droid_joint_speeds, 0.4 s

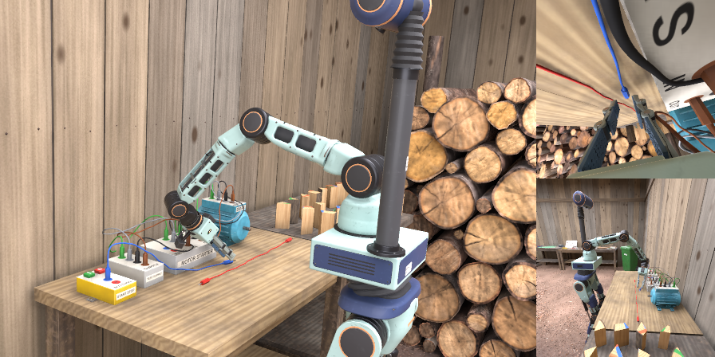R joints 6 70 20 77 -64 77 -27, 541 -124 43, -21 -70 -69, 96 -29 0, 31. Torso joints 427. Base. Camera -438 1335 646, 49 -85 -19, -86 -51 6

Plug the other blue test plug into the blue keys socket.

[0.02, 0.02, 0.00, -0.01, -0.01, -0.05, 0.00, 0.83, 0.000, 0.000, 0.000, 0.000]
